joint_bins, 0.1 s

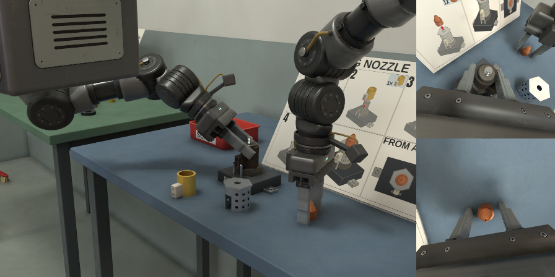R joints 85 30 -124 102 -55 -11 -120, 462 -246 12, 0 0 -100, -99 -17 0, 52. L joints 32 12 -42 93 -52 -35 -136, 527 -61 78, 33 -72 -62, -91 -42 0, 38. Torso joints 844. Base. Camera -269 -645 395, 72 64 -28, 66 -75 -1

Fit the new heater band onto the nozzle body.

128 128 128 128 128 128 128 121 130 128 129 131 123 126 134 0 128 128 128 128
